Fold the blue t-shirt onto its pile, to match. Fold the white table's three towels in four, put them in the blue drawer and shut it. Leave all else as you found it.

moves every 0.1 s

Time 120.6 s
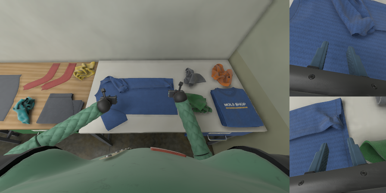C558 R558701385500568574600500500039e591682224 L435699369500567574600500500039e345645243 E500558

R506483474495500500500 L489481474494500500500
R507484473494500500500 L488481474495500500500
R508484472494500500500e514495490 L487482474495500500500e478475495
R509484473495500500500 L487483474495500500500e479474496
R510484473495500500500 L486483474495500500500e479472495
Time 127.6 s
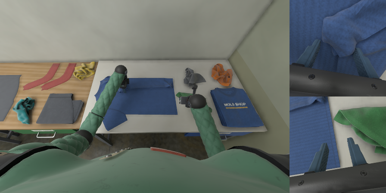C558 R569682354500582557600500500039e606675208 L457710395500600500500500600069e411674279 E500558

hold
hold
hold
hold
L499499499500500500490
L499499499500500500490
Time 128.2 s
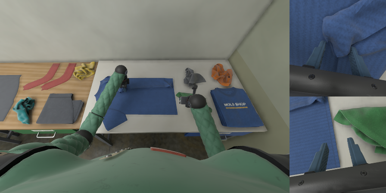C558 R569682354500582557600500500039e606675208 L457710395500600500500500600048e411674279 E500558

L499499499500500500497
hold
hold
hold
L499498500501500500490
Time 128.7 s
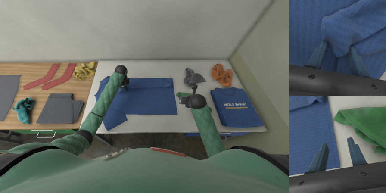C559 R569682354500582557600500500039e606675208 L457710395500600500500500600035e411674279 E500558

hold
L500499499
hold
L500499499500500500490
hold
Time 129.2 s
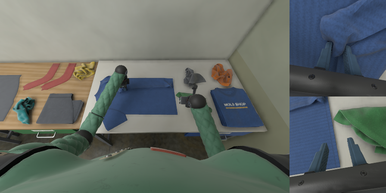C558 R569682354500582557600500500039e606675208 L457710395500600501500499600025e411674279 E500558

L499498499500500500497
hold
hold
hold
L500499499500500500490
hold
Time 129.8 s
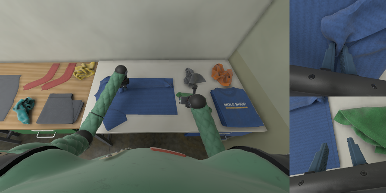C558 R569682354500582557600500500039e606675208 L457710395500600500500500600012e411674279 E500558

hold
hold
L499499499500500500494
L499499499500500500494
hold
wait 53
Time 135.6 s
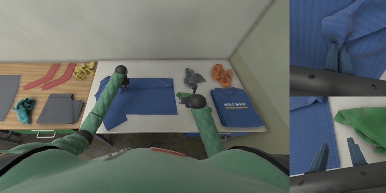C559 R569682354500582557600500500039e606675208 L457710395500600500500500600004e411674279 E500558

L498493499502500498500
L497486498503500496500
L495479497505500493500e492500493
L495475497507500491500
L493474496508500490500
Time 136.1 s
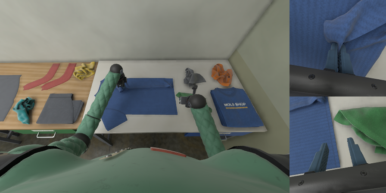C559 R569682354500582557600500500039e606675208 L455701394510599509499491600004e408675274 E500558

L492477495508500489500
L490482495508500489500
L489488495508500489500
L487491494509500489500
L486492493509500489500
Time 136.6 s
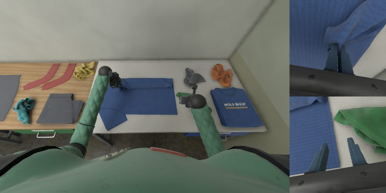C558 R569682354500582557600500500039e606675208 L450694392529593524496477597004e404677263 E500558

L485492493509500489500
L483493493509500490500
L482493491509500490500
L483494491508500489500
L484494491508500489500
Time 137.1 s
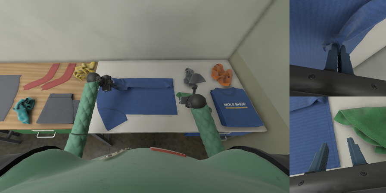C558 R569682355500582557600500500039e606675209 L441691388546581537490463593004e401679248 E500558

L483495491509500489500
L484496490509500489500e496501475
L486498489509500489500
L486501489509500489500
L487506488508500489500
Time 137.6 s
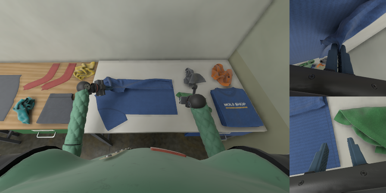C558 R569682355500582557600500500039e606675209 L433691383561563548482452586004e401680234 E500558

L487510487508500489500
L489511487508500490500
L490510489507500492500
L493507492505500494500
L496503496503499497500
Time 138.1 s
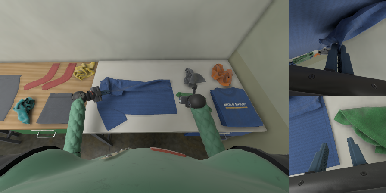C558 R569682355500582557600500500039e606675209 L428696378569547555474446580004e404680224 E500558

hold
hold
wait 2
L501498498
hold
hold
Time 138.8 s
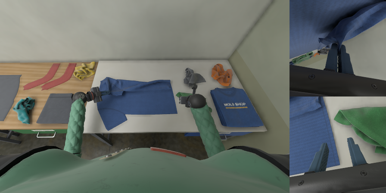C558 R569682355500582557600500500039e606675209 L428696378569547555474445579004e405680223 E500558

hold
R499500504499497500500
R497500510497493499503
R495501516496488498500
R494503520495485497500
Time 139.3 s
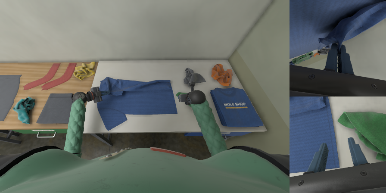C558 R567683360495584553599498513042e611675217 L428696378569547555474445579004e405680223 E500558

R494504521494484497500
R494503521494484497500
R493503519494484498500
R493503519494484498503
R494504519494483497500
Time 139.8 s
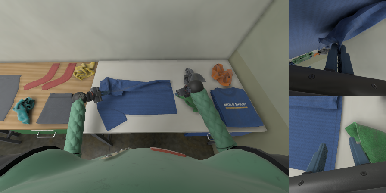C558 R564686371486590540591496541045e621671236 L428696378569547555474445579004e404680222 E500558

R494504519494483497500 L500499499
R494505517494484498500
R493505516494484498503
R493505516494484497500
R494505515494484497500
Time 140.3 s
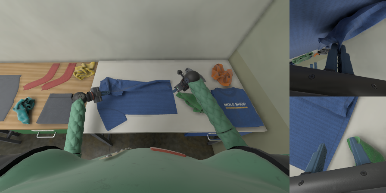C558 R560689380481595525574498567048e626667255 L428696377569547555474445579004e404680222 E500558

R494505515494484497500
R494505514495484496500
R494506514496484495500
R494506514497483495503
R495506514498483495500
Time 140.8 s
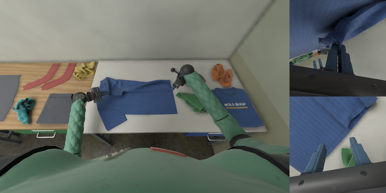C559 R557693388483598512551499586048e627662272 L428696377569547555474445579004e405680221 E500558

R495507513498484494504
R496508512498484494500
R495508512498484494500
R495509512498484494500e491493526
R495510512498484494500
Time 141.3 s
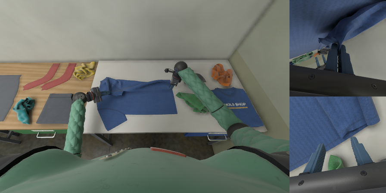C559 R555699395492600504523498597052e626657285 L428696377569547555474445579004e405680221 E500558

R495510511498484494500
R495509510498484494503
R496507508499486495500
R497505505499490497500
R498502502
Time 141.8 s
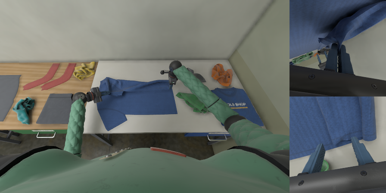C559 R553704399500600500500500600055e624653294 L428696377569547555474445579004e405680221 E500558

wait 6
R499499499
hold
hold
R500498499
hold
R500499499
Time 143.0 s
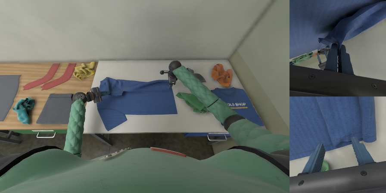C559 R552704399500600500500500600055e623653295 L428696377569547555474445579004e405680221 E500558

R500503500
R500508501
R501515502
R501519502501499499500
R501516501
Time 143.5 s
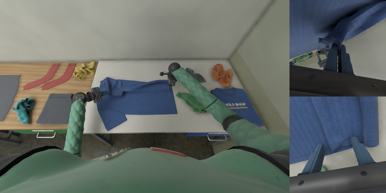C559 R553710401500600500500500600055e622654295 L428696377569547555474445579004e405680221 E500558

R501511501
R500506500
hold
hold
hold
R500498499500500500492
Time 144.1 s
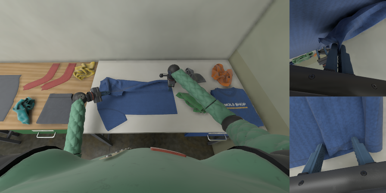C559 R553713401501600501499499600055e621655294 L428696377569547555474445579004e405680221 E500558

hold
hold
hold
hold
hold
R500499499500500500490
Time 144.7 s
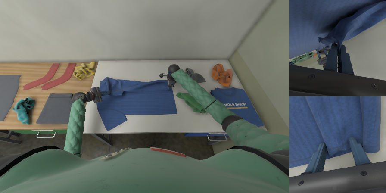C559 R553713401501600501499499600038e621655294 L428696377569547555474445579004e405680221 E500558

hold
hold
hold
R500499499500500500490
hold
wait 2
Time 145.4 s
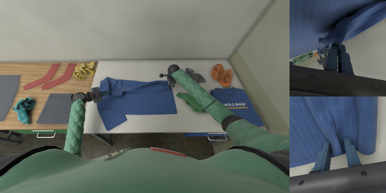C559 R553713401501600500499500600027e621655294 L428696377569547555474445579004e405680221 E500558

R500498499500500500490
hold
hold
hold
R500499499500500500491
hold
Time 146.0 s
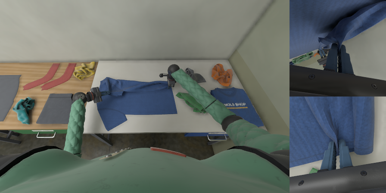C559 R553713401501600500499500600007e621655295 L428696377569547555474445579004e405680221 E500558

hold
hold
R501499499500500500495
hold
hold
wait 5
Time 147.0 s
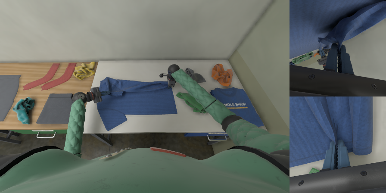C559 R553713401501600500499500600003e621655295 L428696377569547555474445579004e405680221 E500558

R500495500 L502494503499500500500
R501492502 L504489507497501500500
R502489504 L507484513495501501500
R503487506 L509480518494500502500
R503486508500501501500 L509478520493500502500
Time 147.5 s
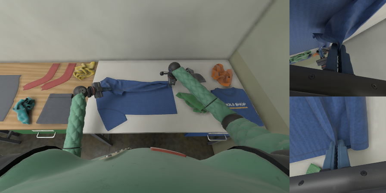C559 R554709403500600500499500600003e621654296 L432690383568552551475451584004e403680229 E500558

R503486509 L509478521493500502500
R503487510 L509479521493500501500
R503487511 L508480522492500501500
R503488512 L507482522492501502500
R503488513 L506482524492501502500
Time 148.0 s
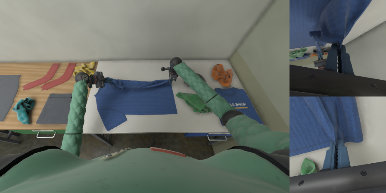C559 R555703409500600500500500600003e621651300 L436680395567561542477463590004e399678247 E500558

R503489515 L506483525492500502500
R504491517 L505483525492500502500
R504492518 L505485525492501501500
R504491520 L504485526492501501500
R504492521 L504487526491500501500
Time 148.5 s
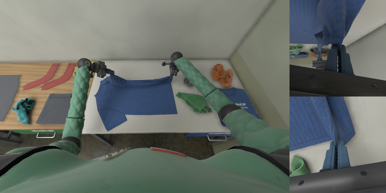C559 R557700419500600500500500600003e618648307 L438673409566568532478477595004e397673268 E500558

R504492523 L504487526491500502500
R503494522 L503490527492500502500
R502495522 L502492528492500501500
R503498521 L502495528492500501500
R503499522 L503497529492500501500
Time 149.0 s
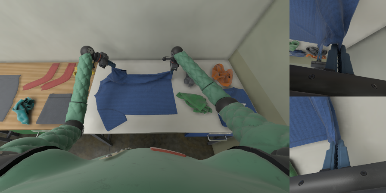C559 R559698431500600500500500600003e613643315 L440670424564574520479491597004e399665289 E500558

R503501521 L502498528493500500500
R502502521 L502497529494500500500
R503504519 L501498528494500500500
R502504518 L501498528494500500500
R501504515 L501498524495500500500
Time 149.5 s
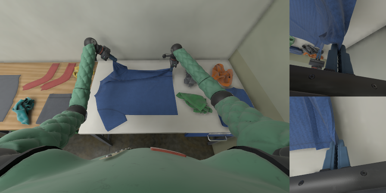C559 R559701442500600500500500600003e607639322 L440670439565575511480503598004e402655307 E500558

R501504510 L501498516496500501500
R501501505 L500498507
hold
hold
hold
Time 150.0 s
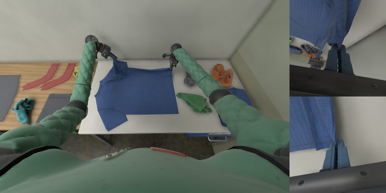C559 R560702444500600500500500600003e605638324 L440669442564576509479506598004e404651312 E500558

hold
hold
hold
L501498499
hold
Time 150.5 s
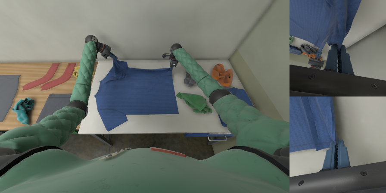C559 R560702444500600500500500600003e605638324 L440670442564576509479506598004e404651312 E500558

hold
hold
hold
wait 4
R501497497 L500498493501500500500
R501496495 L500499487503500500500
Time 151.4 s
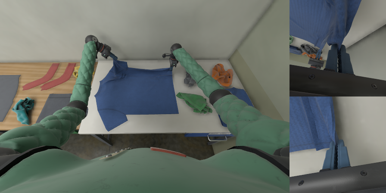C559 R560702443500600500500500600003e605638324 L440669442564576510479505598004e404652311 E500558

R501495493 L500500480506500500500
R500494491 L500500476508500500500
R501494490 L500503473508500500500
R501496490 L500504473508500499500
R501497490 L500506474508500499500
